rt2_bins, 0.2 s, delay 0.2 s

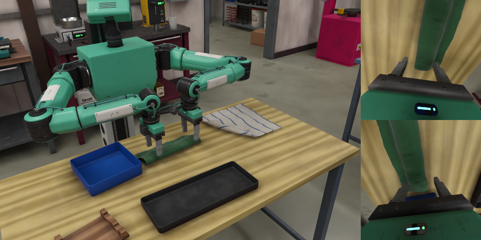R 527 -67 63, 0 0 -100, 100 5 0, 70. L 517 112 63, 0 0 -100, -100 -7 0, 70. Base. Camera 1462 -489 736, -76 44 -48, 53 85 -4

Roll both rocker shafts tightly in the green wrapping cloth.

0 123 127 116 128 128 128 82 124 129 115 128 128 128 83 128 128 128
